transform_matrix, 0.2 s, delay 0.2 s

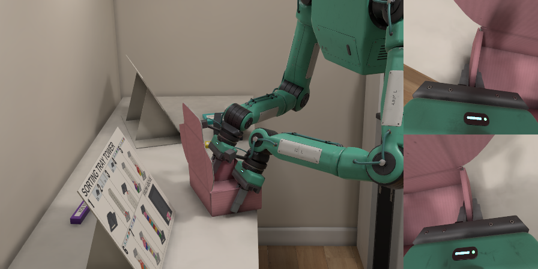R 497 -137 27, 49 -1 -87, -1 -100 1, 10. L 493 88 20, 46 0 -89, 0 -100 0, 9. Base. Camera 1017 1600 812, -26 -90 -34, -96 29 -3
right matrix: 0.871 -0.005 0.492 0.497 -0.002 -1.000 -0.008 -0.137 0.492 0.006 -0.871 0.027; gripper: 0.010
left matrix: 0.889 -0.002 0.457 0.493 -0.001 -1.000 -0.003 0.088 0.457 0.002 -0.889 0.020; gripper: 0.009
base: 0.000 0.000 0.000

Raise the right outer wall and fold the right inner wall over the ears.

right matrix: 0.872 0.004 0.490 0.493 0.003 -1.000 0.002 -0.136 0.490 -0.001 -0.872 0.012; gripper: 0.008
left matrix: 0.880 0.005 0.475 0.495 0.007 -1.000 -0.001 0.087 0.475 0.004 -0.880 0.020; gripper: 0.000
